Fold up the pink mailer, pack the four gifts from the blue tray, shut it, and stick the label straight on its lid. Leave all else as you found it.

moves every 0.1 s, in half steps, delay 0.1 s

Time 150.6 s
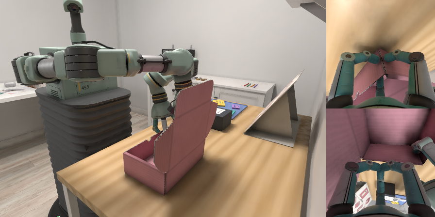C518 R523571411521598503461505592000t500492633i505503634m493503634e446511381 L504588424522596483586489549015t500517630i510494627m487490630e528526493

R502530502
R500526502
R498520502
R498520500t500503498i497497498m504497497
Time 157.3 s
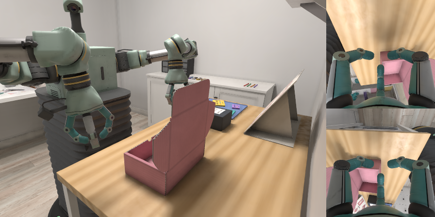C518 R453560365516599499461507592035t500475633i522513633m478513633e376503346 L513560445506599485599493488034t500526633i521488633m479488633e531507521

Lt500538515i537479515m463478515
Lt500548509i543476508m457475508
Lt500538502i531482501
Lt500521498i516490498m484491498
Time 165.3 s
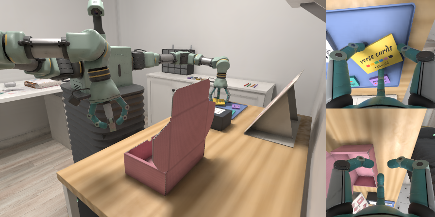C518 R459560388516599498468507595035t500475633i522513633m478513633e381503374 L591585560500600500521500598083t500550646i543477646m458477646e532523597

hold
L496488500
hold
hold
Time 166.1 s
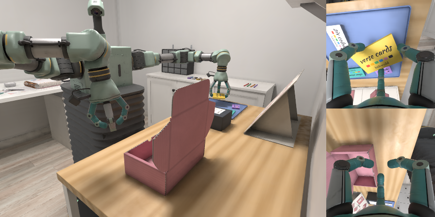C518 R459560388516599498468507595035t500475633i522513633m478513633e381503374 L587576552500600500524500597083t500550646i543477646m458477646e533521595

L439450395500512500500
L441452395500510500500
L439466391500512500500m517506497
L435482387498512500500e530482441
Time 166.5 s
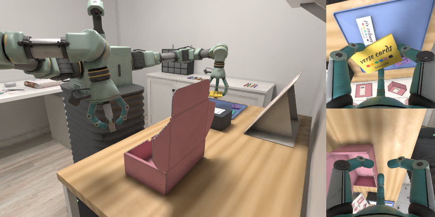C518 R459560388516599498468507595035t500475633i522513633m478513633e381503374 L577568533500600501530499595083t500550646i543477646m458477646e537518588

L434492384498514502500
L432494384498512502500
L432494384500512502500
L434496384500512500500
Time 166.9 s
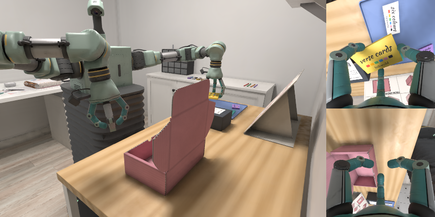C518 R459560388516599498468507595035t500475633i522513633m478513633e381503374 L567566515500600500537500593083t500550647i543477646m458477646e542516580

L434496382500514500500
L434494382498514500500
L432494384498514500500t500492499i482506497
L434494384498512500500
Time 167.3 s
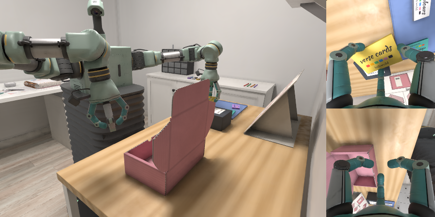C518 R459560388516599498468507595035t500475633i522513633m478513633e381503374 L555566491500600501545499589083t500550647i543477646m458477646e548515558

L434496384500512500500
L434496384500512502500
L434496384500514500500
R498498502 L434496384498514500500
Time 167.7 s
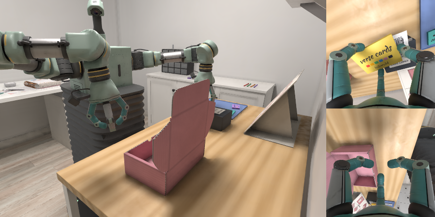C518 R459560388516599498468507595035t500475633i522513633m478513633e381503374 L543566470500600501552499585083t500550646i543476646m458477646e549514536

L434496384498514500500
L435494387498512500500
L437496391
L441496395498504500500
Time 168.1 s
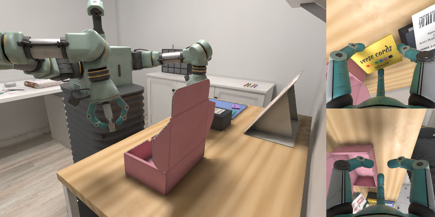C518 R459560388516599498468507595035t500475633i522513633m478513633e381503374 L532565449500600501559499581083t500550646i543476646m458477646e545513515

L442498399m518506497
L444498402
L444500402
L444500402
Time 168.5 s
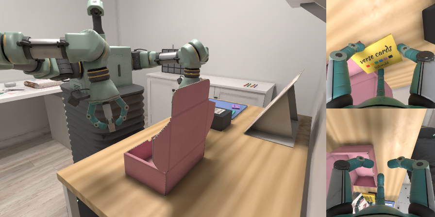C518 R459560388516599498468507595035t500475633i522513633m478513633e381503374 L523565432500600501560500580083t500550646i543476646m458477646e539513501

L444500402
L444498404
L444498404
L444500406
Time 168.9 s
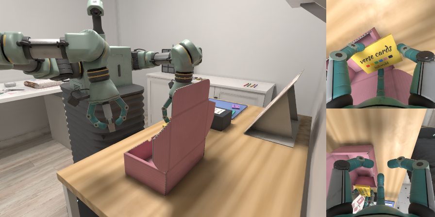C518 R459560387516599498468507595035t500475633i522513633m478513633e381503374 L512566412499600501559500580083t500550646i543476646m458477646e523512479

L446510416
L451524431
L466550456
L480574480
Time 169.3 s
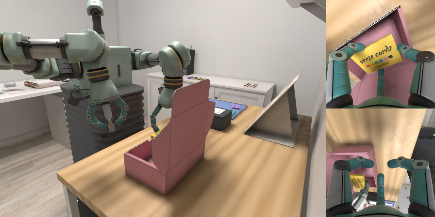C518 R459560387516599498468507595035t500475633i522513633m478513633e381503374 L503569396500600501560500580083t500550646i543476646m458477646e507515466

L492590495i482505497m518505497
L496592500
L496578500
L496560502t500495500i486504499m514504499
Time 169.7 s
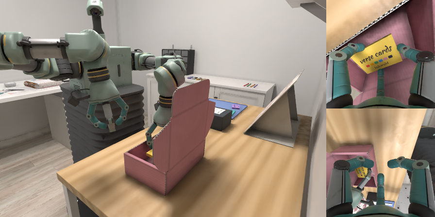C518 R459560388516599498468507595035t500475633i522513633m478513633e381503374 L502585394500600501560500580083t500550646i543476646m458476646e506525465

L498534504t500498500i495502500m505502500
Lt500501500i501500500m499500500
Lt500502500i502499500m498499500
Lt500504500i502498500m497499500
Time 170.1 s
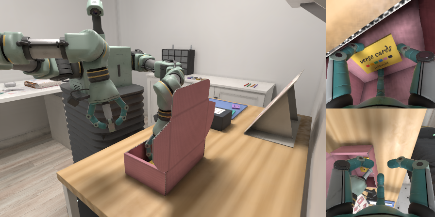C518 R459560388516599498468507595035t500475633i522513633m478513633e381503374 L501591394500600500560500580085t500550646i545475647m457476647e506528465

Lt500504500i503498500m497498500
hold
Lm497498500
L500494504
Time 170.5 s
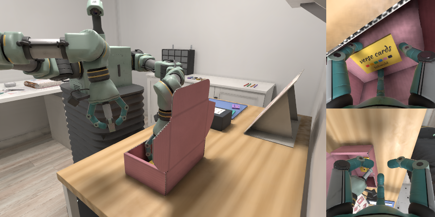C518 R459560388516599498468507595035t500475633i522513633m478513633e381503374 L502591394500600500560500580092t500555646i547474647m454474646e506528465

L500478504m498499500
L500456504
L500430504
L501414506i500499500
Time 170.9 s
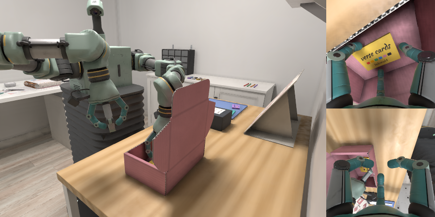C518 R459560388516599498468507595035t500475633i522513633m478513633e381503374 L502585394500600500559500580094t500555646i548473647m452473646e506524465

L501404508
L505406513
L521424532
L537446554t500496500i496502500m503501500
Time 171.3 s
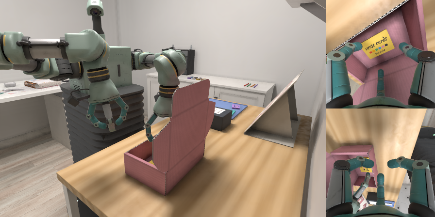C518 R459560388516599498468507595035t500475633i522513633m478513633e381503374 L503569395500600500560500580094t500555646i548473647m452473646e508514466

L556470578i495503500m505502500
L565484589t500497500i497501500m503501500
L568494596t500496500i495503500m506503500
L566496595t500499500i500499500m500500501
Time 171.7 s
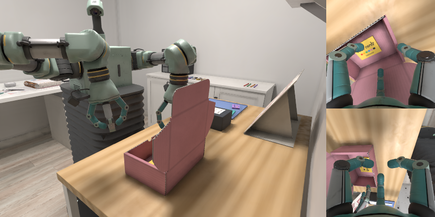C518 R459560388516599498468507595035t500475633i522513633m478513633e381503374 L512566408500600500560500580086t500551646i544474647m456474646e520511476

L567496593i501500500m499500500
L567496593t500501500i502499500m498499500
L569496594t500501500
L568496596e553508588
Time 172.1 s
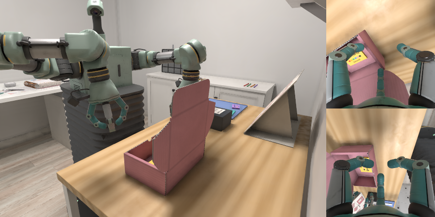C518 R459560388516599498468507595035t500475633i522513633m478513633e381503374 L525566426500600500560500580086t500550646i544475647m456475647e536511496

L568496596
L568496596
L568498596502498500500
L568498596
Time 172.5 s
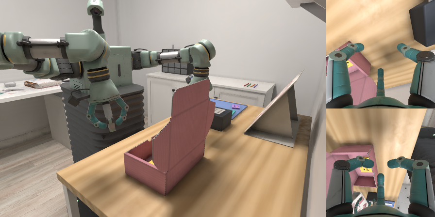C518 R459560388516599498468507595035t500475633i522513633m478513633e381503374 L538565443500600500559500581086t500551646i544475647m456475647e544512513

L568498596
L570498596500498500500
L570498598
L567498591500498500500
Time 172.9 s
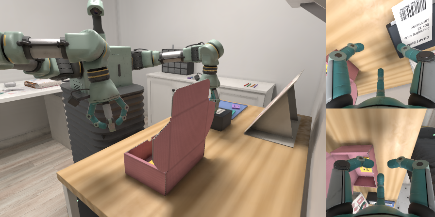C518 R459560388516599498468507595035t500475633i522513633m478513633e381503374 L548565458500600500558500581086t500551646i544475647m456475647e547512526

L545496565
hold
hold
hold
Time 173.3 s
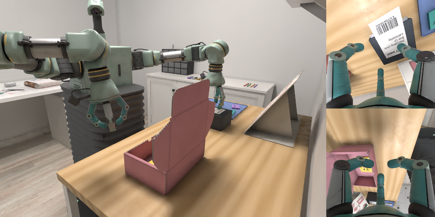C518 R459560388516599498468507595035t500475633i522513633m478513633e381503374 L556565468500600500558500581086t500551646i544475647m456475647e549512538

L523498533500498498500
L549500566500496498500
L571500594
L572498598
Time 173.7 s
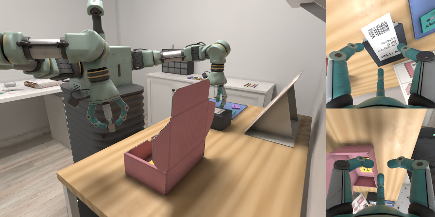C518 R459560387516599498468507595035t500475633i522513633m478513633e381503374 L561566475500600500557499582086t500551646i544475647m456475647e549512543

L570496598500498500500
L568498598
L566498595
L566500595
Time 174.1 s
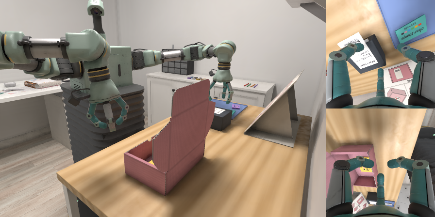C518 R459560388516599498468507595035t500475633i522513633m478513633e381503374 L575566494500600500556500583086t500551646i544475647m456475647e547512559

L565514591500498500500
L563534589
L559548587
L556548580502498498500
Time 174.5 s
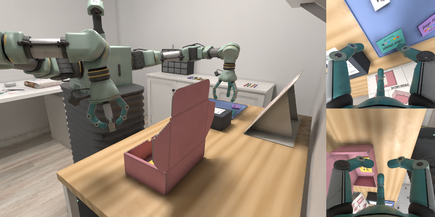C518 R459560388516599498468507595035t500475633i522513633m478513633e381503374 L585570509500600500555500583086t500551646i544475647m456475647e546514566

L539532554
L517514526
hold
L496496500
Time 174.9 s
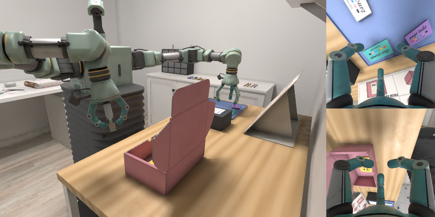C518 R459560388516599498468507595035t500475633i522513633m478513633e381503374 L592575518500600501555499584086t500551646i544475647m456475647e545517571

hold
L498500500i499500500
L500520496498500500500t500495500i494503500m506503500
L503542490t500498500i498501500m502501500
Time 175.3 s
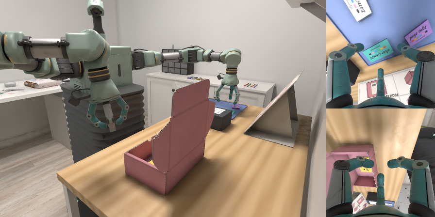C518 R459560388516599498468507595035t500475633i522513633m478513633e381503374 L592576517500600501555499584086t500551646i544474647m456475647e545517571

L506558485t500494499i494504499m507504499
L506560485498502500500t500501500i502499500m499499500
L505552490i502499500m498499500
L500542496
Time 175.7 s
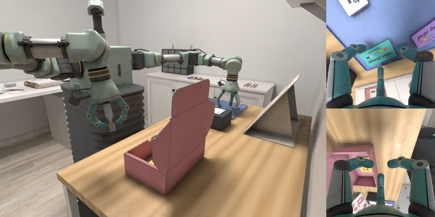C518 R459560388516599498468507595035t500475633i522513633m478513633e381503374 L593586515500600500555500583077t500547646i540477646m460477646e546521568

L496526500
L492514503
L494504503500500500500
hold
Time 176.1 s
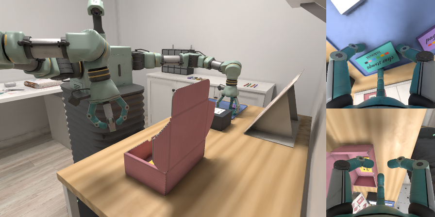C518 R459560388516599498468507595035t500475633i522513633m478513633e381503374 L593591515500600499555501583082t500549646i542476646m458476647e546524568

hold
Lt500496500i497502500m504502500
Lt500488500i490506500m510506500
Lt500488500
Lt500489500i490506500m510506500
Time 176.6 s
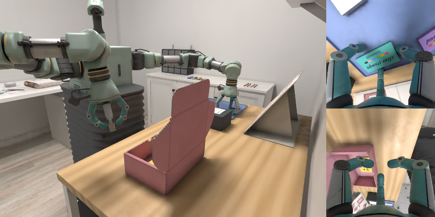C518 R459560388516599498468507595035t500475633i522513633m478513633e381503374 L593591515500600499555501583075t500544647i540477646m460477647e546524568

Lt500498499i497502499m503502499
Lt500494498i491505497m510506497
Lt500489496i485509495m516509495
Lt500488497i484509496m517509495
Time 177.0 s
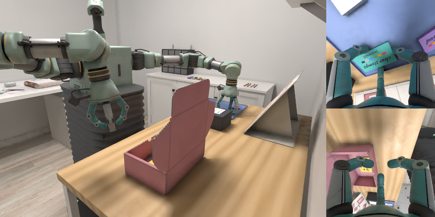C518 R459560388516599498468507595035t500475633i522513633m478513633e381503374 L593591515500600499555501583064t500538646i535480646m464480646e546524568

Li484508496
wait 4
L498486502
L498472502
L498442500
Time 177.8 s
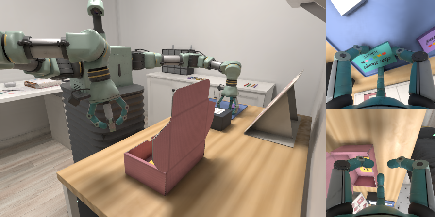C518 R459560388516599498468507595035t500475633i522513633m478513633e381503374 L593590515500600499555501583062t500537646i534481646m465480646e546524568

L496422500
L496432500
L496462502
hold
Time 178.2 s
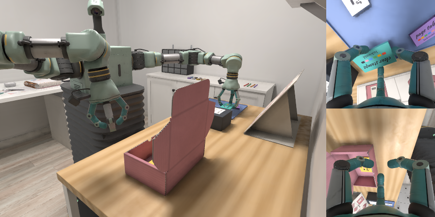C518 R459560388516599498468507595035t500475633i522513633m478513633e381503374 L593580515500600499555501583062t500537646i534481646m465480646e546520569

Li484507496
hold
L494492495
L479470474
L459446449
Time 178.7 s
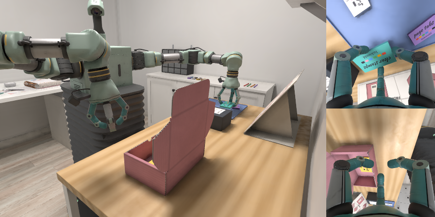C518 R459560388516599498468507595035t500475633i522513633m478513633e381503374 L592579515500600499555501583062t500537646i534481646m465480646e546519568

L447428432
L439428425500502500500
L436448419
L429472412
